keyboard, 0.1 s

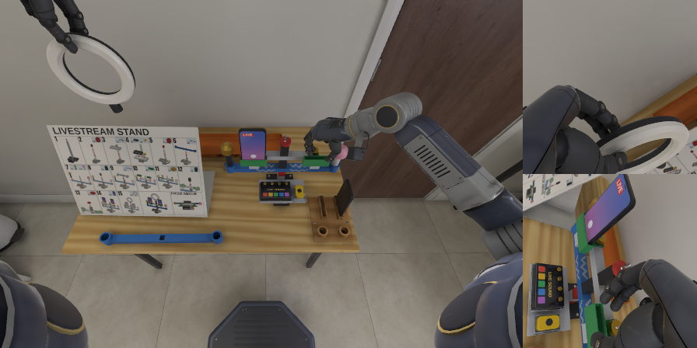R 165 507 419, 4 100 8, -83 -1 56, 33, tips 15 23 124, 24 71 126, 6 70 126, -10 41 65, -22 39 59. L -363 225 470, 0 100 0, 1 0 -100, 16, tips 16 -30 125, 24 -61 126, 7 -62 125, -10 -43 56, -22 -42 51. Base. Head 0 55. Camera 802, 0 82 57, 100 0 0

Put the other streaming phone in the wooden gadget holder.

R> a17 r15 w4 e5 L> x15
